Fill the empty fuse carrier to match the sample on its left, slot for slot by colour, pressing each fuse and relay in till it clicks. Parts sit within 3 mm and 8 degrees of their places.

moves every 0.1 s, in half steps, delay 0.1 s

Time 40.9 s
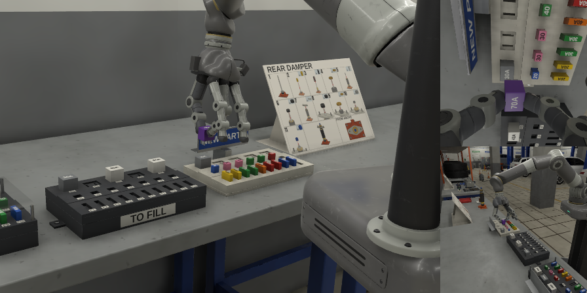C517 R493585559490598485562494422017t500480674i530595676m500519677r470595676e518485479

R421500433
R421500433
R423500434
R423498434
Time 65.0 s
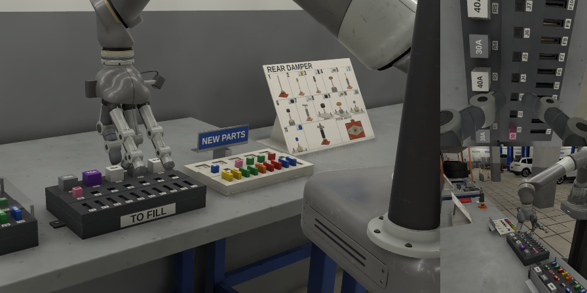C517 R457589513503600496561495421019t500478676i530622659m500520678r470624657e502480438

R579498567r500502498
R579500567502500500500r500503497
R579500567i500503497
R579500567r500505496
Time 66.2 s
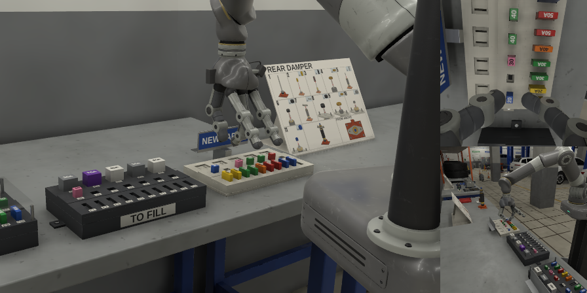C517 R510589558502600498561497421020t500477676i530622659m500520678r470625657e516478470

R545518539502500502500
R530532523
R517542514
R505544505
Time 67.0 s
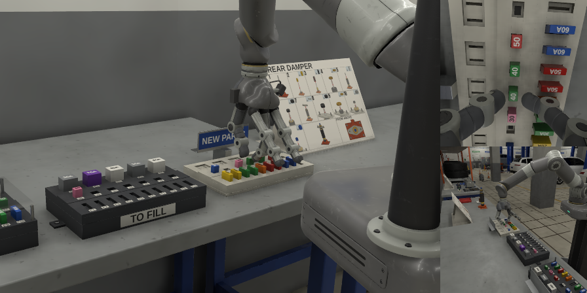C517 R522602567501600498561498421020t500477676i530622659m500520678r470625657e519486481

hold
hold
hold
Rt500504500i500503497m500496500
hold
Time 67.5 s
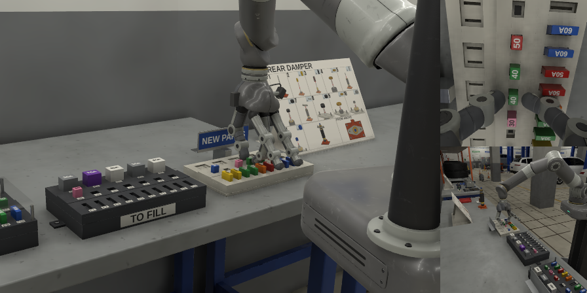C517 R522603567501600498561498421020t500477676i530622659m500520678r470625657e518486482

Rt500504500m500496500
Rt500504500i500503497m500496500
Rt500504500m500496500
Rt500504500m500496500
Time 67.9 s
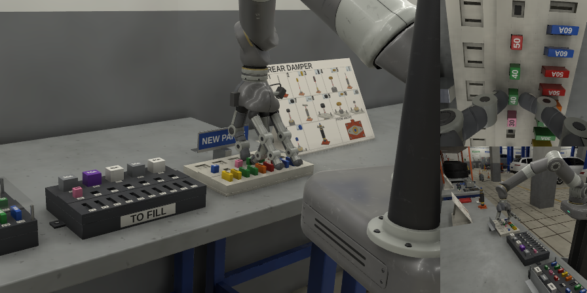C517 R522603567501600498561498421011t500482676i530621660m500516678r470625657e518486482

Rt500506498i500503497m500490496r500498501
Rt500519491i500500499m500471484r500495505
Rt500530482i500497503m500455469r500493506
Rt500533480i500494505m500452466r500492506
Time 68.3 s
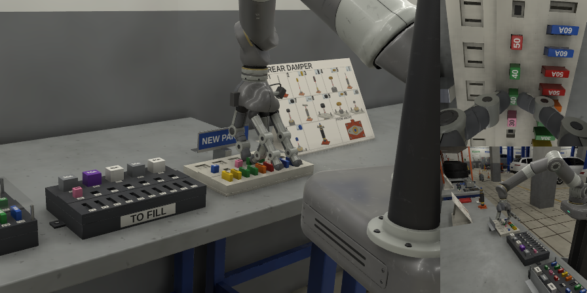C517 R522603567501600498561498421006t500484675i530618662m500513677r470622659e518486482

R500498500t500533481i500494505m500452466r500492506
R500494500i500493505m500451466r500492506
R500484500i500494504r500492505
R500472500i500496503r500492505
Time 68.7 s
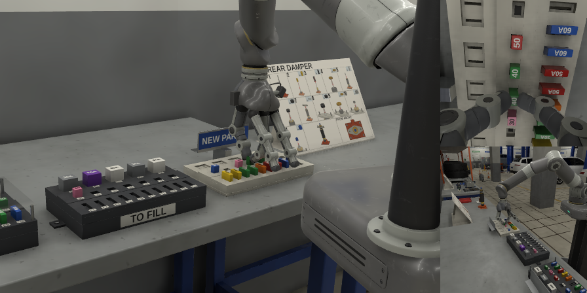C517 R522602567501600498561498421005t500486674i530611668m500513677r470613666e519486481

R497460495i500495503r500492505
R488454489r500492505
R472460477i500498501r500492505
R457470464498500498500i500497501r500493504
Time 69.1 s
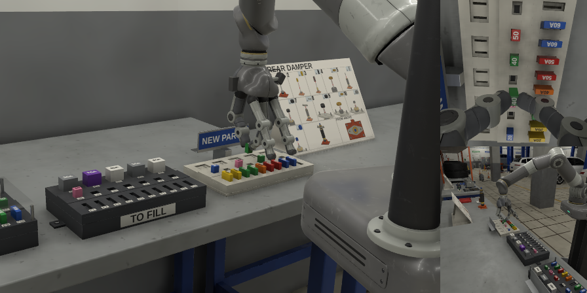C517 R519593565501600499561498421005t500486674i530605672m500513677r470603673e519482478

R441480450
R426490438498500498500i500496502
R421496431i500494503
R419500431
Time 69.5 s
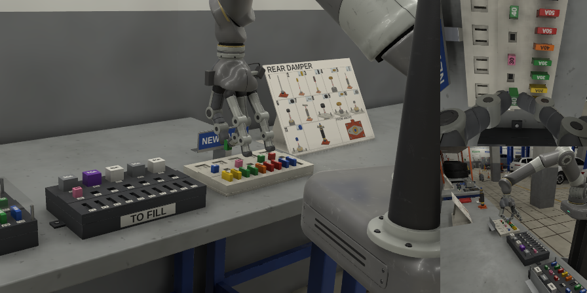C517 R505589553502600498561497421005t500486674i530602673m500513677r470598676e515478468

R419500431496500499500
R419500431i500496501r500499500
R419500431498500498500
R419500431498500498500
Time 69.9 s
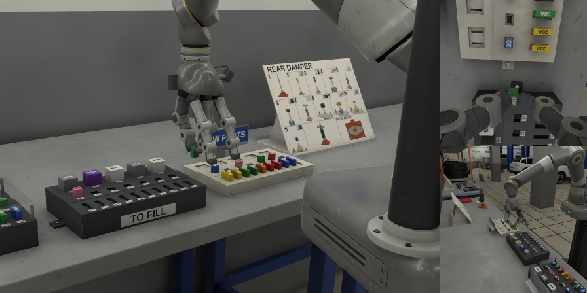C517 R487589538503600497561496421005t500486674i530596676m500513677r470597676e510477456

R419500431t500531482i500499501r500498501
R419500431496500499500
R419500431
R419500431
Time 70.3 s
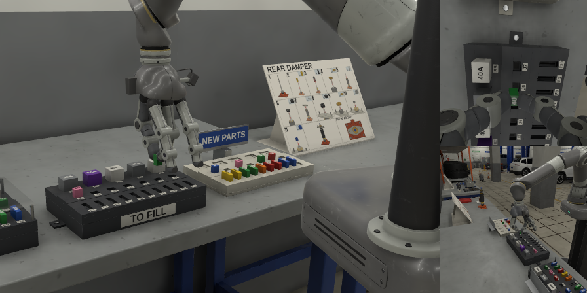C517 R469589522504600495561494421005t500485674i530595676m500513677r470595676e504478446

R421500431498500500500
R423500434
R431504442498500500500
R445506453
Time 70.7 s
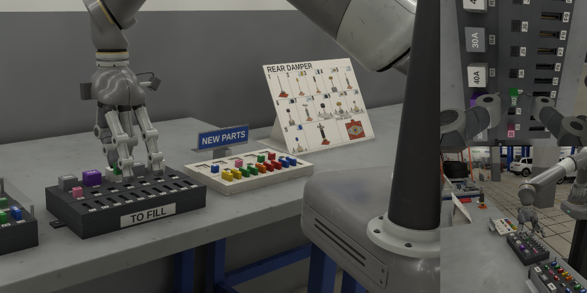C517 R451589507505600494561493421005t500485674i530594677m500513677r470595677e500481437

R464512469498498500500
R479516483
R490520492498500502500
R497520497
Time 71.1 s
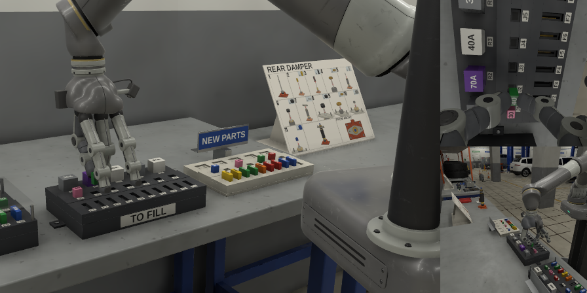C517 R444592501506600493561491421005t500485674i530594677m500513677r470595677e497485434

R500514500
R502506500
hold
R500500500
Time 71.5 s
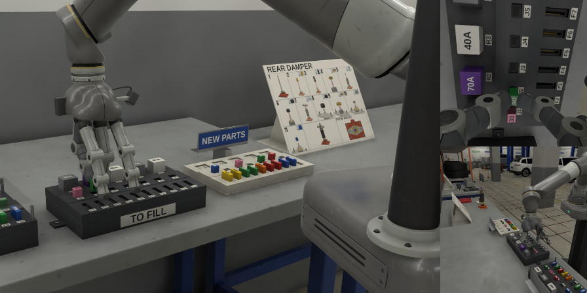C517 R443595501505600493561491421005t500485674i530594677m500513677r470595677e496487435

hold
R500502500
R500504500
R500506500502500500500
R500506500
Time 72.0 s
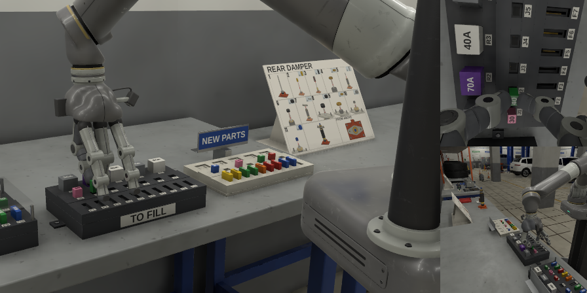C517 R443596501505600493561491421005t500485674i530594677m500513677r470595677e496487435

R500506500
R502506502
hold
hold
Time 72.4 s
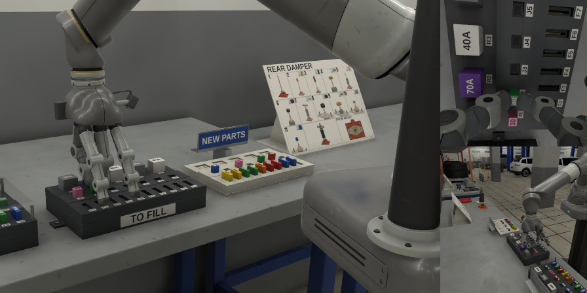C517 R443597501505600494561492421005t500485674i530594677m500513677r470595677e495487434

R500500500
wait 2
R500516500
R500528500
R502526500
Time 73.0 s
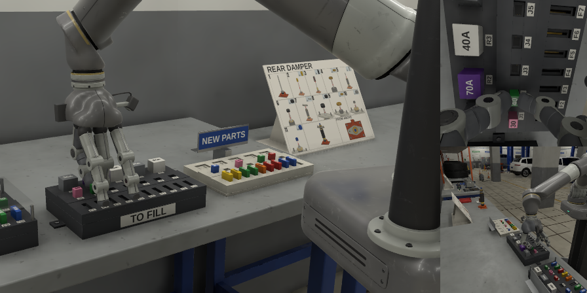C517 R443598501505600494561492421005t500486674i530594677m500514677r470594677e495488434

R500524500
R500508500
R500496500
R500494500
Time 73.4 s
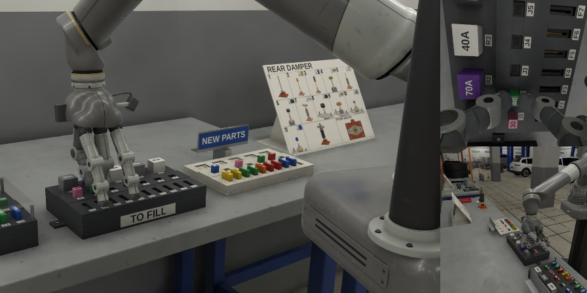C517 R443598501505600494561492421005t500486674i530594677m500514677r470594677e495488435

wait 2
Rt500517492m500472486
Rt500500499m500499500
R500494500t500498500m500501500
R500490500t500498500m500502500
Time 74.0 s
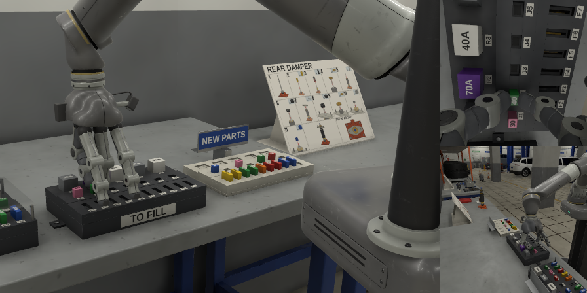C517 R443598501505600494561492421008t500484674i530594677m500515678r470594677e495488434

R502480500t500497500m500502499
R504470501
R509470506t500497500i500511494m500503500r500511494
R519476517t500497501i500517491m500503501r500517491
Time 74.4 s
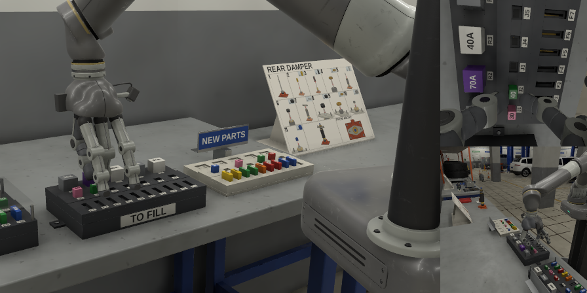C517 R444592501505600494561492421013t500482674i530594677m500517677r470595677e496486434

R534484532t500497501i500517490r500521487
R550488544502500502500t500497501i500516489r500516489
R564492555i500514489m500501500r500513490
R576496564i500512491m500501500r500509492
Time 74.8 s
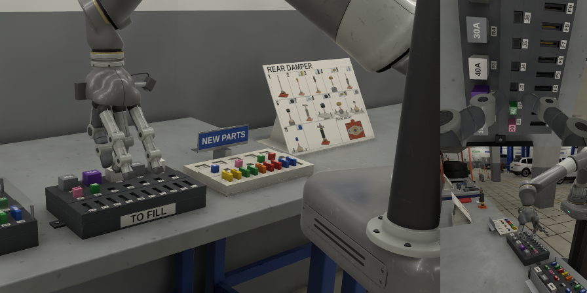C517 R452589509504600495561493421018t500479675i530614665m500519678r470616664e500482436

R579500569502500500500r500506495
R577500568i500503497
R577498566502500500500
R579500569502500500500i500501499r500501499
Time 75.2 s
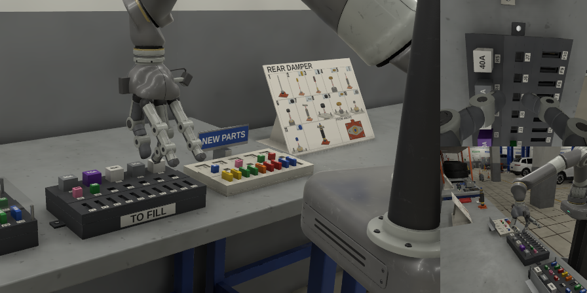C517 R470589524503600495561494421019t500478675i530623658m500520678r470624657e504478445

R579500569i500505496
R579500569502502500500i500505496
R575500566504502501500
R572500561
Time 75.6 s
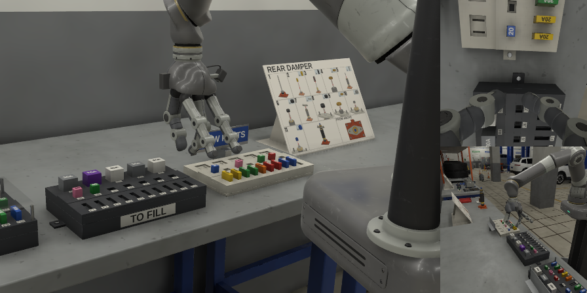C517 R488589540502600497561496421019t500478675i530625657m500520678r470625657e509477455

R559508550502500502500
R545518539
R529532525502500500500
R515542514
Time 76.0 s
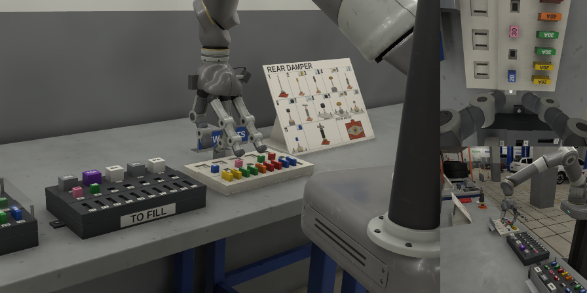C517 R500592550501600497561497421019t500478675i530624658m500520678r470625657e512478463

R505542505
R502538500502500500500
R500530500
R500520500
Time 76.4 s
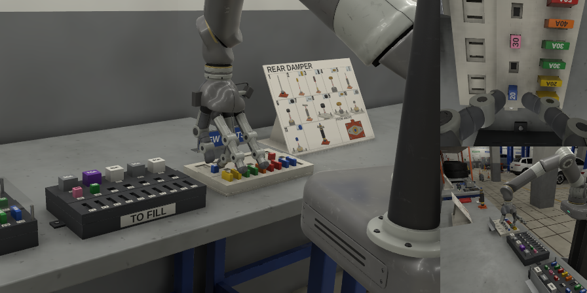C517 R501601551501600498561498421019t500478675i530624658m500520678r470625657e511482467

R500510500
hold
hold
Rt500503500i500501499m500496500
Rt500504500m500495500
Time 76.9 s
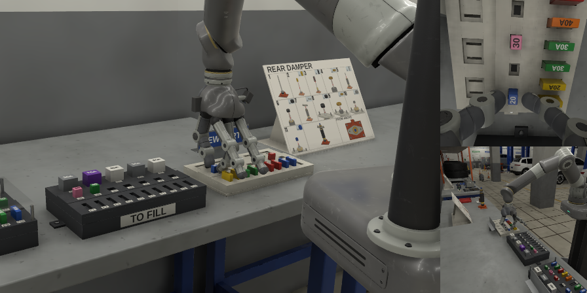C517 R501603551501600498561498421019t500478675i530624658m500520678r470625657e510483468

hold
Rt500504501m500495500
Rt500504501m500495500
Rt500501500m500495500
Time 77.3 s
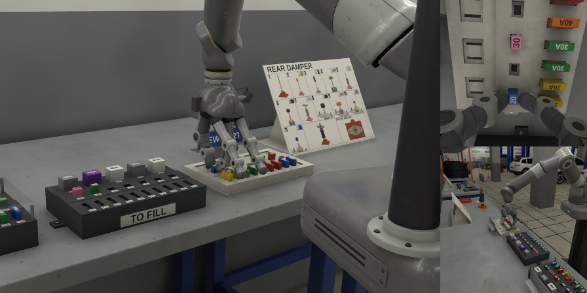C517 R501603551501600498561498421011t500482675i530623659m500516678r470625657e510483468

Rt500512495i500500499m500481491r500497503
Rt500524487i500497503m500463477r500494505
Rt500535479i500493505m500451464r500493506
R500496500t500534480i500493506r500492506
